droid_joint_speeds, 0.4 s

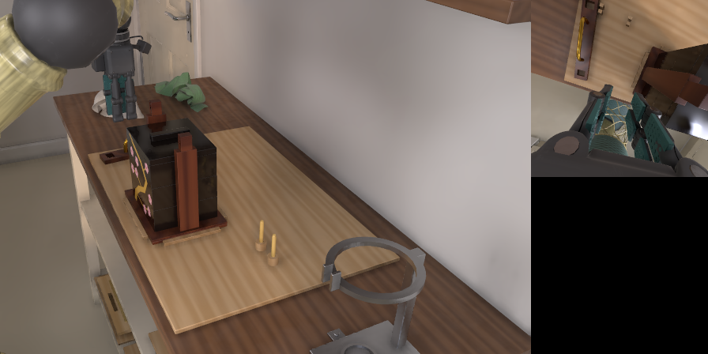R joints 131 11 79 107 -51 -79 72, 511 187 1051, 0 -1 -100, 28 -96 1, 34. Torso joints 477. Base. Camera 524 -967 1517, 23 84 -49, 97 -25 4

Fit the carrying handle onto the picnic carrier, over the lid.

[-0.18, -0.45, -0.08, -0.32, -0.11, 0.16, 0.01, 0.70, 0.000, 0.000, 0.000, 0.000]
